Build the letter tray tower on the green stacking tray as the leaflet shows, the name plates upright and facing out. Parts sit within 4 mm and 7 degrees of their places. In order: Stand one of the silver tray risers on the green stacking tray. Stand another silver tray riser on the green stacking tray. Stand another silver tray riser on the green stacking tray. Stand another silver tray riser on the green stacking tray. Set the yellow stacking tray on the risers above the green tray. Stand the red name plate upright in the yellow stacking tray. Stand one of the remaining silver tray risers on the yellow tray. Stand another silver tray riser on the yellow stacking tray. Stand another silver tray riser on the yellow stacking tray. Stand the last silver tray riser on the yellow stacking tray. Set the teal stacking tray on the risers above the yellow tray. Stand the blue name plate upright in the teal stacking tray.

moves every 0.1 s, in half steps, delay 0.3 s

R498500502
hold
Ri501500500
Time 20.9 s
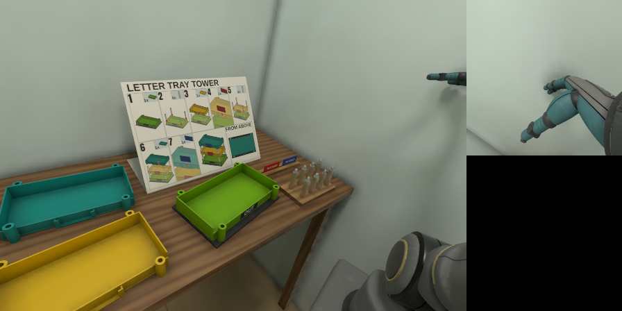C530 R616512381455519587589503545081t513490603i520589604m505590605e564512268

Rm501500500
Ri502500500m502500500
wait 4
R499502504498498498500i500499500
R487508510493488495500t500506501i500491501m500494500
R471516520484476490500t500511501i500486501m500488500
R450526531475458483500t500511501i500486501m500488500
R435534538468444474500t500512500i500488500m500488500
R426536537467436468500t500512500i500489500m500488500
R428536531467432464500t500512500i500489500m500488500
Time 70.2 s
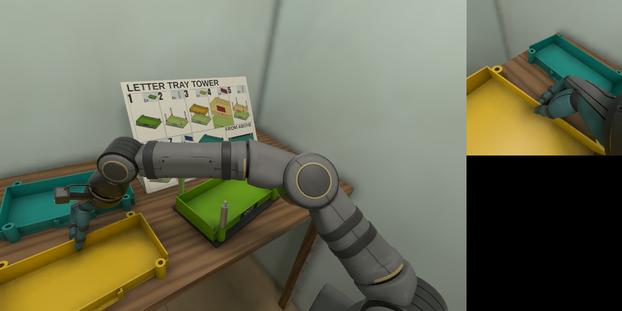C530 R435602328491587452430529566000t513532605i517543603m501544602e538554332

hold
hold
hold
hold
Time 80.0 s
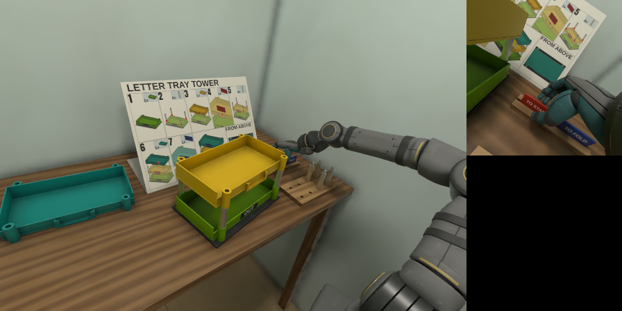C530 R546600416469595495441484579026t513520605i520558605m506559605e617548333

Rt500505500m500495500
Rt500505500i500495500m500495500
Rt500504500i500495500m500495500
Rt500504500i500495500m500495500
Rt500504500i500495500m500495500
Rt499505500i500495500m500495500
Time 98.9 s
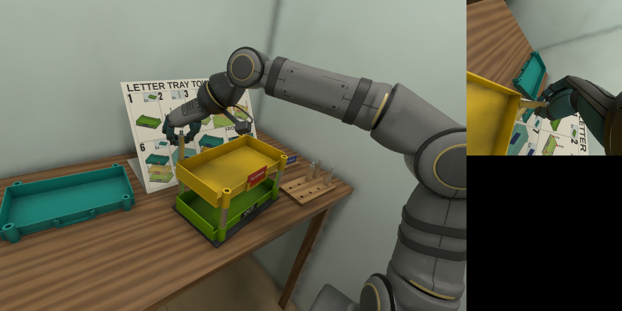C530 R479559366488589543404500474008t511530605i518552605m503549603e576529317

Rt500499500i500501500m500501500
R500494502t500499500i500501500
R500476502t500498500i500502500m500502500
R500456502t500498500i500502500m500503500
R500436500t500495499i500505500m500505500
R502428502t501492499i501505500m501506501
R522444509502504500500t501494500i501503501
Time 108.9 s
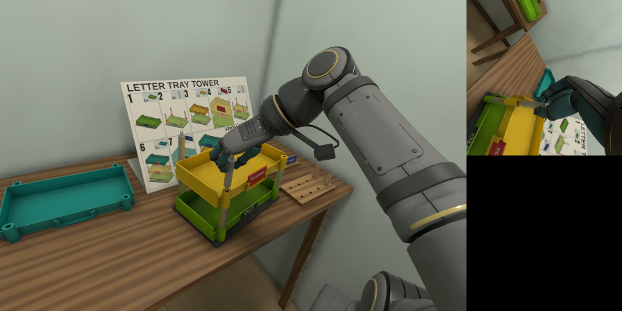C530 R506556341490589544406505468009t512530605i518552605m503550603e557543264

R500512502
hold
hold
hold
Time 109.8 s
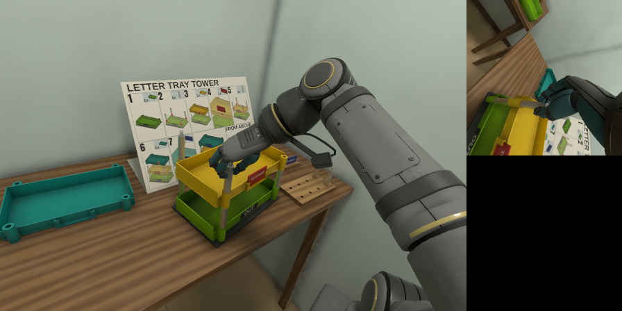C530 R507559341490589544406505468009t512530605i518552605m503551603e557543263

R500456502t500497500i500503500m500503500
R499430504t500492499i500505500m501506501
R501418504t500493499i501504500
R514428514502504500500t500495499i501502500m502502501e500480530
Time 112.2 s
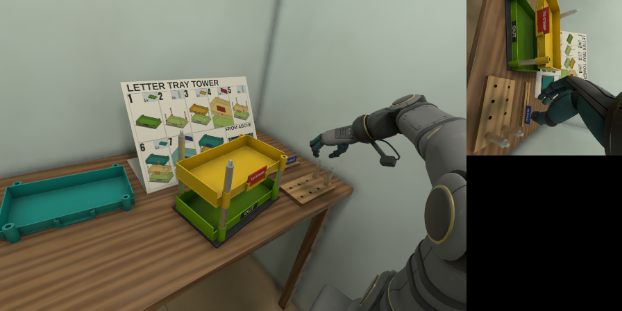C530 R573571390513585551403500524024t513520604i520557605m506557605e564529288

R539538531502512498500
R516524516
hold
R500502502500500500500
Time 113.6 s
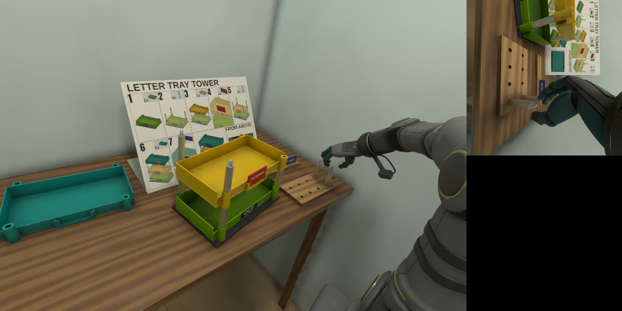C530 R588585402519585549407500536024t513520604i520557605m506557605e576526301

hold
hold
hold
Rt500504500i498498500m499497500
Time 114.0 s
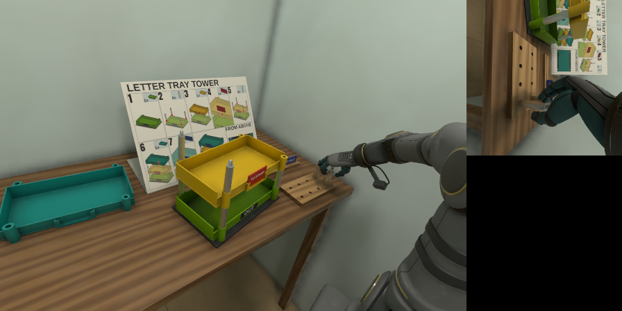C530 R588593402519585549407500536024t513520604i520557605m506557605e578526302

Ri499497500m499496499
Rt499505500m499496499
Rt500505500i500497500m499495499
Rt500505500i500496500m499496499
Rt501505500m499496499
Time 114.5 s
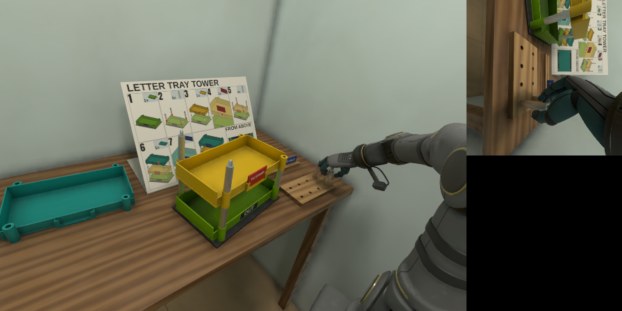C530 R588593402519585549407500536019t513523604i519555605m505554604e578526302

Rt501506499i500496499m499496498
Rt500507499i499495499m499495498
Rt500508498i499495498
Rt499508498i499495498m500495498
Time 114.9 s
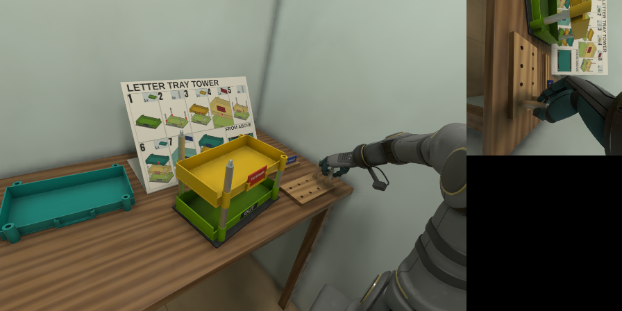C530 R588593402519585549407500536011t513528605i519552605m504551604e578526302

Ri499495498
Ri500495498
Rt500509498
R498496502
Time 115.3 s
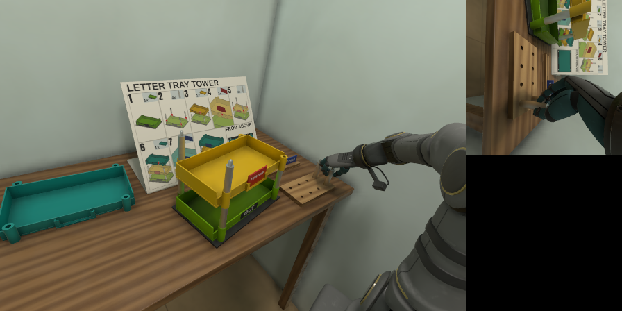C530 R588593402519585549407500536009t512528605i518550604m503549603e578526302

R498484502
R494468501
R472450502498496500500
R444440504498494502500
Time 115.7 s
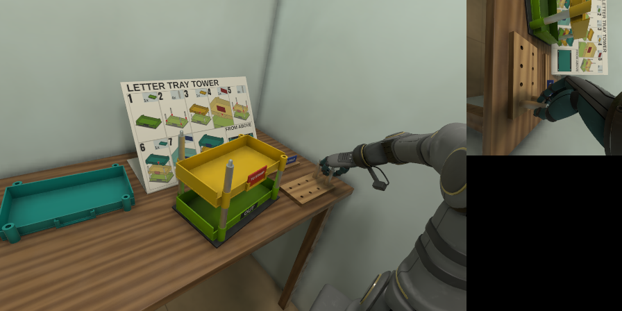C530 R588593402519585549407500536009t511528605i519550604m503549603e578526302

R414434508498490502500
R398432509498490500500
R388430508498488500500
R386430508496488501500e483502496
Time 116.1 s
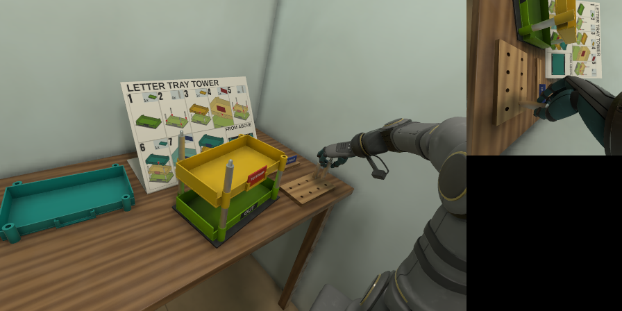C530 R582585402518585549406500534008t511528605i519549604m503549603e576527300

R386430508496486503500
R386430508496486503500
R386430508498486502500
R386430508498488502500
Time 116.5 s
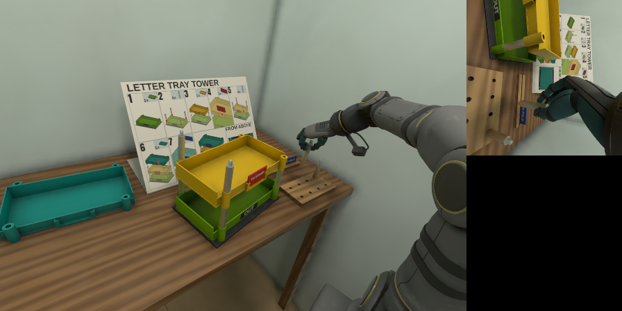C530 R562572403515586549404501527008t511528605i519549604m503549603e572527298

R388430508498488502500
R388430508498488502500
R388432508498488502500
R392440509498488502500
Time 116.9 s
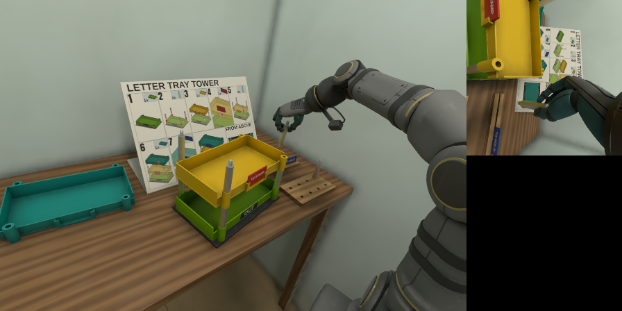C530 R542560404510587548402501520008t511528605i519549604m503548603e574527302

R406470509498490502500
R426502509498492502500
R454528505498494500500
R476538501
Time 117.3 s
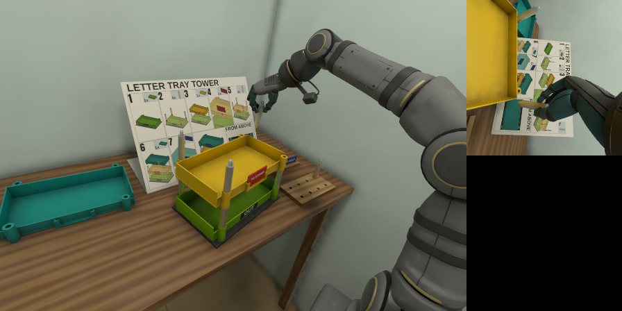C530 R523549405506588547401500512008t511528605i519549604m503548603e581528314

R492530501
hold
hold
hold
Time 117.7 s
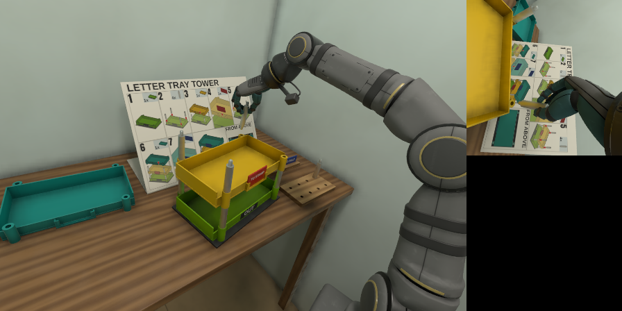C530 R515553406505589546400500509008t511528605i519549604m503548603e581530322

R500500500
R500504500501500494500
R500508498500500488500
R500508498
R502508500
R502506502
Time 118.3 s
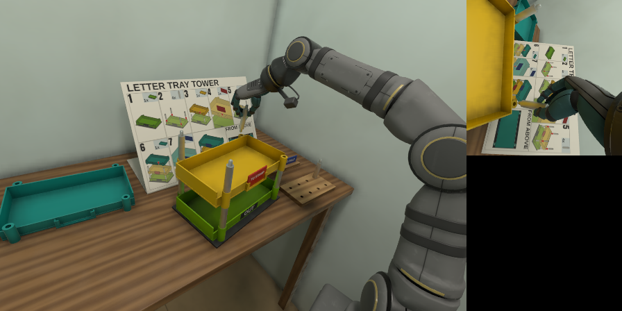C530 R515554406505588547400501509008t511528605i519549604m503548603e581530322

R500506502
R500508500
R500510500
R500512500
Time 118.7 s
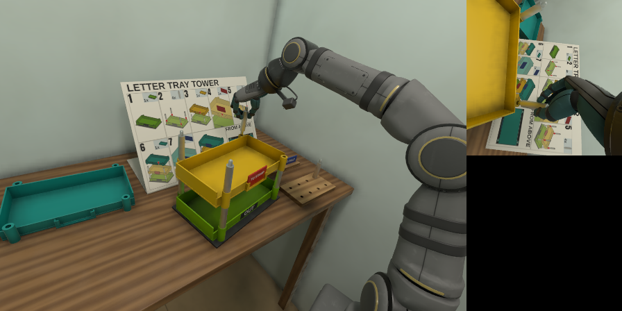C530 R515556406509588547401505509008t511528605i519549604m503548603e581530322

R498512500
R498512500
R500512500
hold
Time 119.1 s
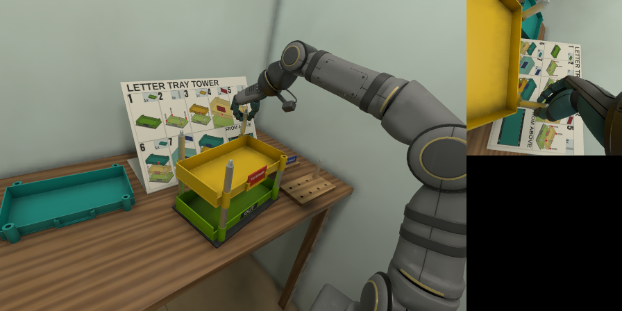C530 R515557406509588547401505509008t511528605i519549604m503548603e581530321

hold
hold
hold
Rt500505499i500498499m500498499
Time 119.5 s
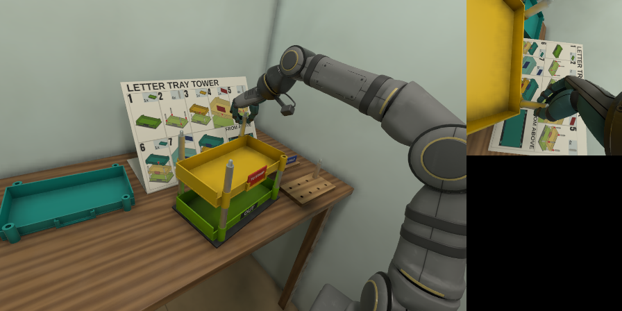C530 R515560405509588547401505509008t511528605i519549604m503548603e581530321

R500500502t501500500i500499500m500499500
Rt500499500i500501500m500501500
R498496502t500498500i500502500m500502500
R498478502t500498500i500503500m500503500
R500454502t500498499i500503500m500503500
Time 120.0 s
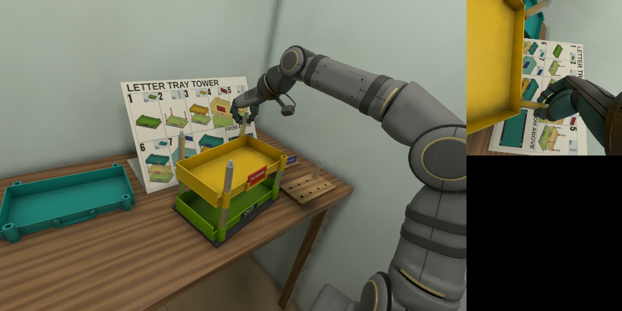C530 R515560405509588547401505509010t511527605i519550604m502549603e581530321

R500428500t501493499i500506501m501506501
R502416500t501495499i501505501m502506502
R518434501502502500500i501503501m502504502
R539462504504506501500t501499500
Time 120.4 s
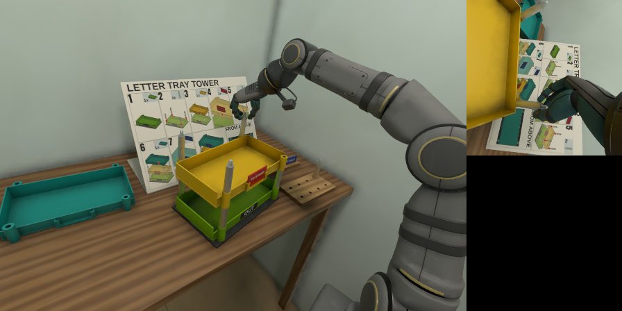C530 R515556406509588547401505509014t511525605i519552604m502551603e581530322

R570502506508512503500t501500500
R592532507511516505500i500501500m501501500
R608556509511518505500
R615566510510520503500
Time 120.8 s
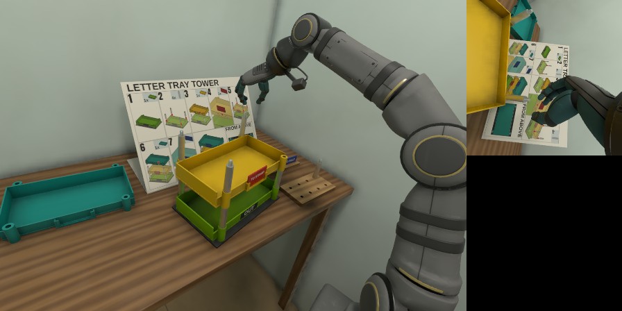C530 R519544406509587548401505511024t512520604i520557605m504557605e580531324

R615568512508520503500
R615564510507520503500
R615564510503520504500
R615564510500520500500
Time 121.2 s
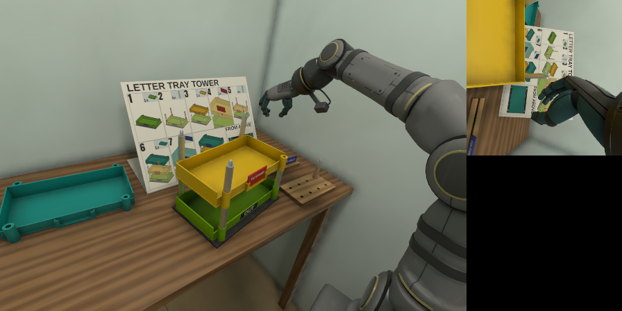C530 R538554408513584553402501522025t513520604i520558605m505558605e578527307

R615564512498520500500
R613564512496518499500
R609566511496518499500
R598568510496516499500
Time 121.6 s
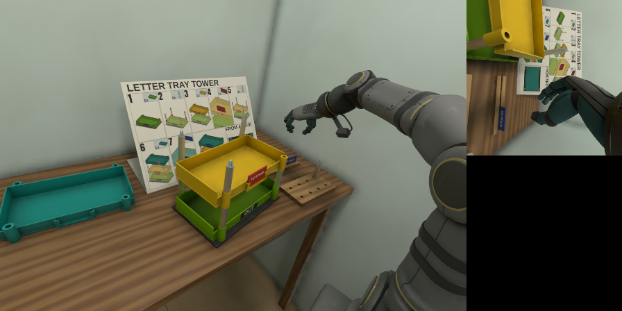C530 R558565409517583552406499533025t513520604i520558605m505558605e574527300

R572560508498514498500
R545548506
R520530501
hold
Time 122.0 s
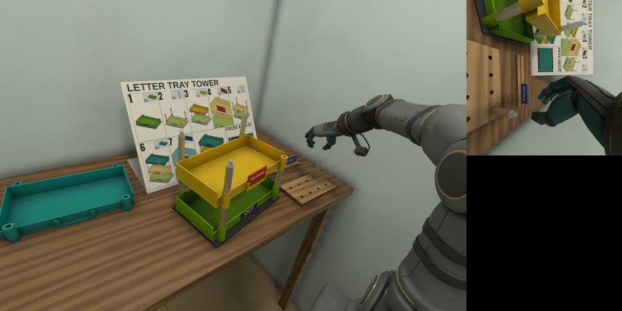C530 R577577411523584549410499543025t513520604i520558605m505558605e577526303

hold
hold
hold
hold
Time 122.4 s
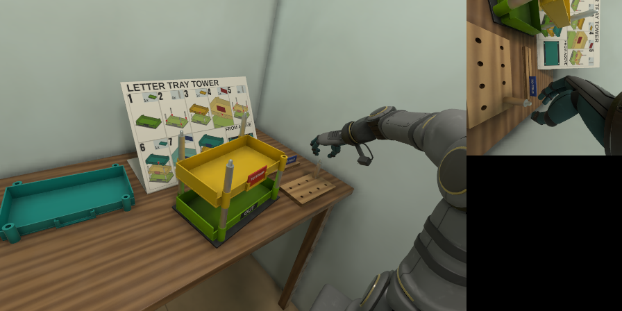C530 R581582411524584548411500545025t513520604i520558605m505558605e579526304

R498512500498502500500
R498528498
R497546496
R498554498
R500548500
R500538500
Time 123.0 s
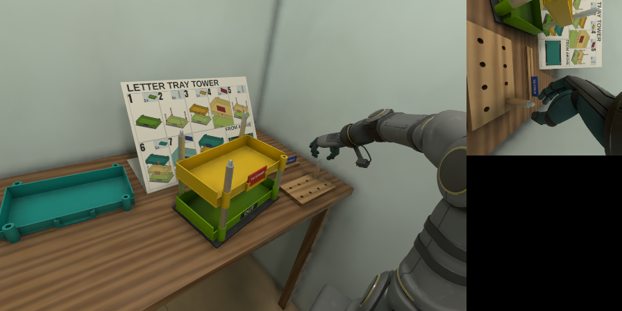C530 R581585411525585547411500546025t513520604i520558605m505558605e579526304

R500522500
hold
R498502500
hold
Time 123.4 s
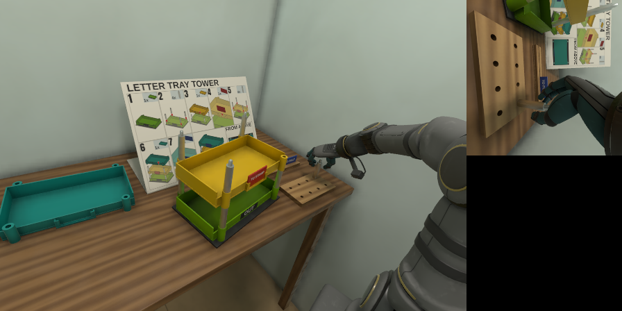C530 R581593411525585547411500546025t513520604i520558605m505558605e580527306

hold
hold
hold
Rt499503501i499498501m499497501
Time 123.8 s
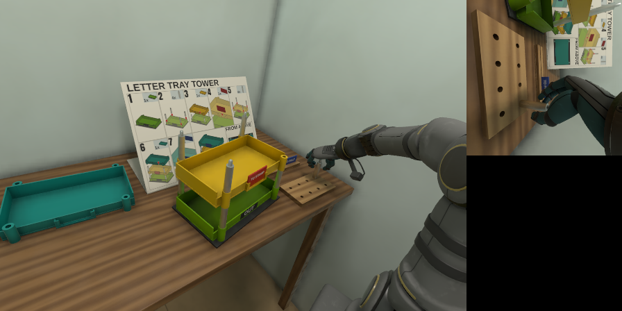C530 R581593411525585547411500546025t513520604i520558605m505558605e581527306

Rt500505500i499497500m499496499
Rt500505500i499496500m499495499
Rt501507499i499495499m499495498
Rt501506499i500495499m499495498
Rt501506499i500495498m499496498
Rt500506500i500495499m500496499
Rt500506499i499495499m500496499
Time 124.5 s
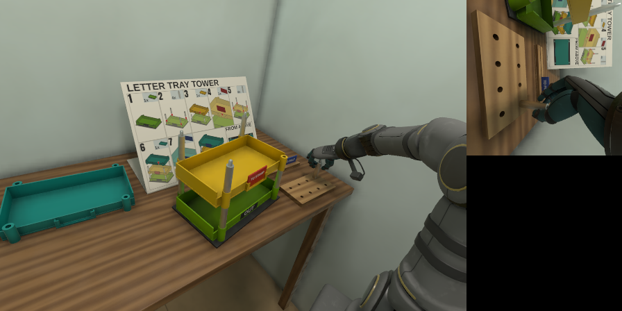C530 R581593411525585547411500546015t513526605i519554605m504553604e581527306

Rt500508498i499496499
Rt499509498i499495498
hold
hold
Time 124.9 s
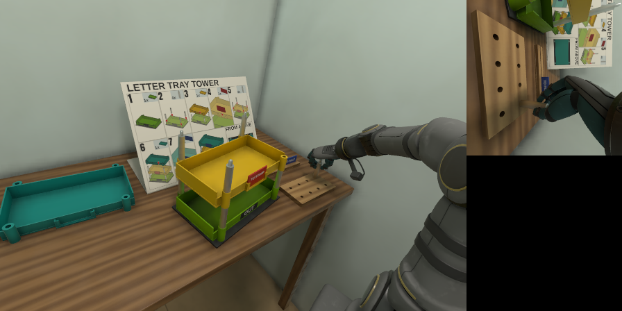C530 R581593411525585547411500546010t513528605i519551604m503550603e581527306

R500484502
R496466499
R480444487498496502500e468498476
R462432471498492502500e454500464
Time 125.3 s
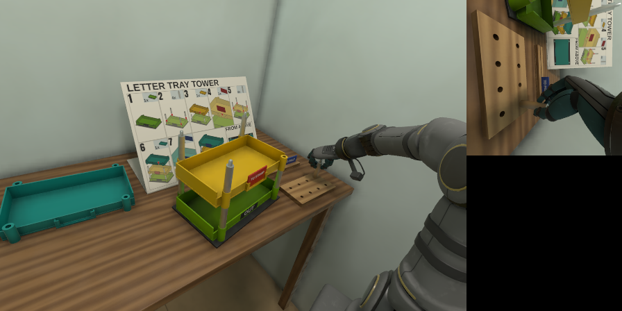C530 R581593411525585547411500546009t511528605i518550604m503550603e581527306

R441424458496488503500e443504454
R430420447496486501500
R423416444496484501500
R421416443496484503500
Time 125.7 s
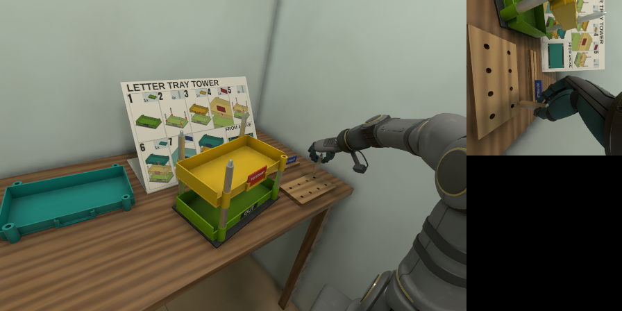C530 R578585409523585547410500544009t511529605i518550604m503550603e576526303

R421416443496484503500
R421416443494484503500e466514460
R423416442494484503500e471514466
R423420442494484503500e478512471
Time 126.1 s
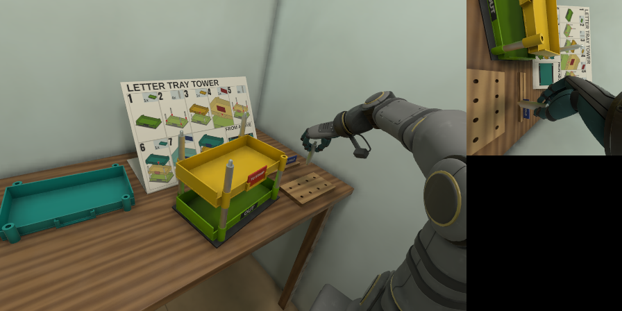C530 R567573400519586547407500537009t511529605i518550604m503550603e567528293

R430436447496484503500e486510474
R439458454496486503500e491508477
R457492470e491508481
R473514482498494500500
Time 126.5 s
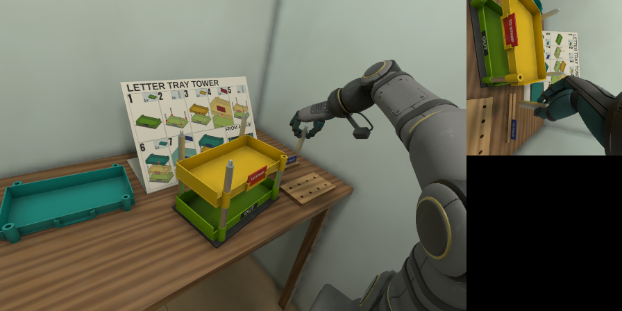C530 R552556388513588546404500527009t511529605i518550604m503550603e561531287

R489520494
hold
hold
hold
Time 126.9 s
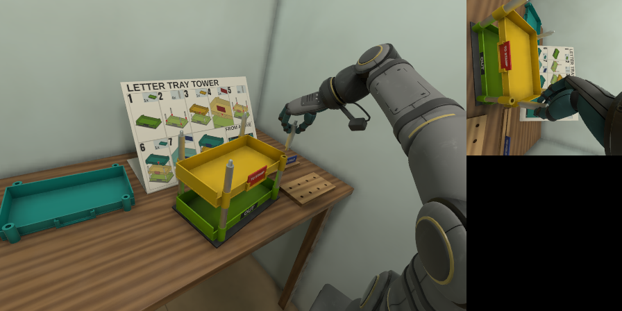C530 R543553382510588546402500521009t511529605i518550604m503550603e559532283

R500500502
R498504500502500498500
R498508500501500496500
R498510498501500496500
R498510500
R498512502
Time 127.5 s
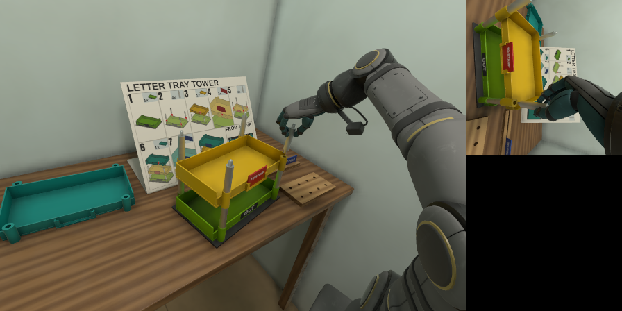C530 R543554381510588546402500521009t511529605i518550604m503550603e559533282

R500512502
R500512502
R500512500
R498512500
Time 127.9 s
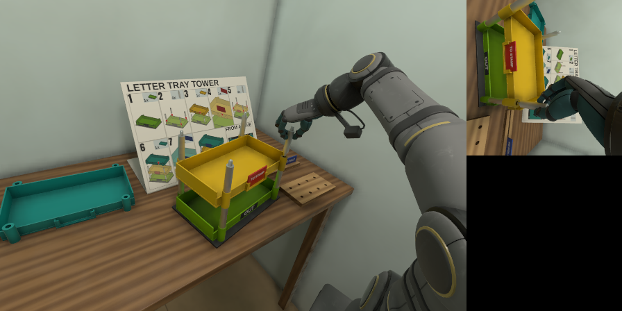C530 R542556381511588547402502521009t511529605i518550604m503550603e559533281

R500512502
R500508502
hold
hold
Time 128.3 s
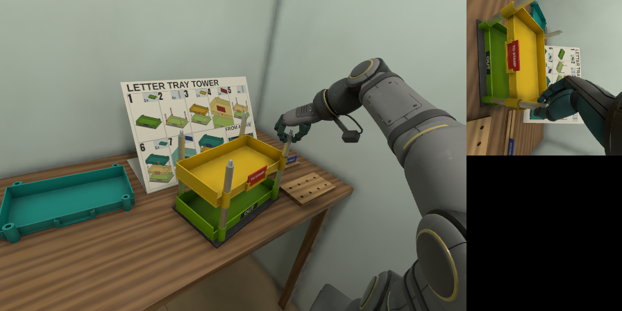C530 R542558381511588547402502521009t511529605i518550604m503550603e559533281

Rt501507498i500497499
Rt500503500i500499500m500499500
Rt500499500i500501500m500501500
Rt500499500i500501500
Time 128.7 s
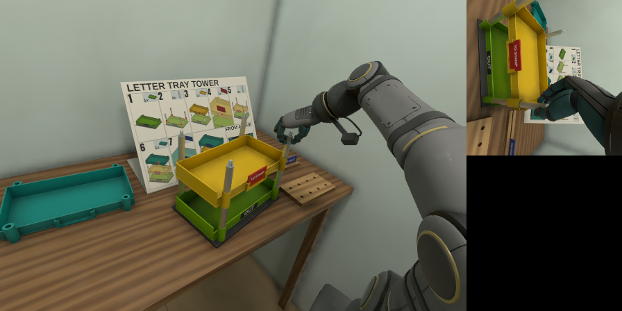C530 R542559381511588547402502521009t511528605i518550604m503550603e559533280

Rt500498500i500502500m500502500
Rt500498500i500503500m500503500
Rt500494499i500506500m500506500
Rt501492499i501507501m501507501
Rt501494499
Rt501497500i501502501m502502502
Ri501500500m501500501
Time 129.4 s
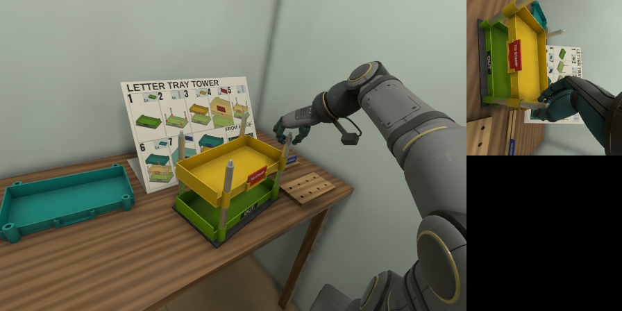C530 R542559381511588547402502521016t511525605i518554604m503554604e559533280

Rt501500500
R500496502
R500480502500500498500m501500500
R498458502499498496500
R494432501495494493500e506490527
